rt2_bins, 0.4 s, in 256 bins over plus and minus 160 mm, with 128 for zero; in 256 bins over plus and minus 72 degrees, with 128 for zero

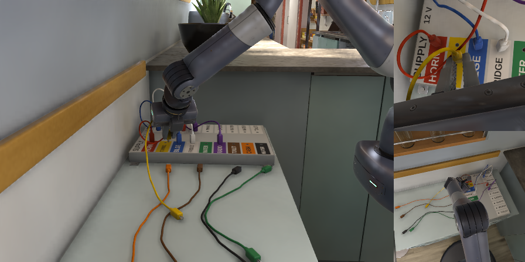R 646 -137 70, 21 -61 -77, -94 -35 2, 13. Base. Camera 514 871 383, 5 -96 -29, -100 -6 0

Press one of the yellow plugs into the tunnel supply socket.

0 136 107 125 129 127 127 255 128 128 128
